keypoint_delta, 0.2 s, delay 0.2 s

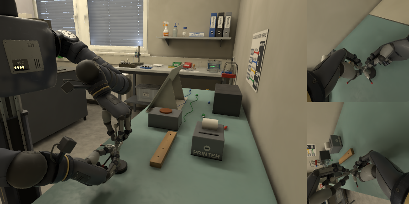R -117 315 494, 29 0 96, 68 71 -21, 4, tips 14 36 124, 24 54 125, 5 56 124, -10 43 56, -22 42 51. L -107 280 527, 1 100 1, -91 0 42, 7, tips 14 -35 125, 24 -57 126, 6 -56 125, -10 -40 64, -21 -39 59. Camera 1244, 1 29 96, 100 -2 0

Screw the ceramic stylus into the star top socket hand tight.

R500502500502504499496498501t501513495i499495499m500495497r500500500l500500500 L500501498508500505492501506t502489497i499506499m499503499r500500500l500500499
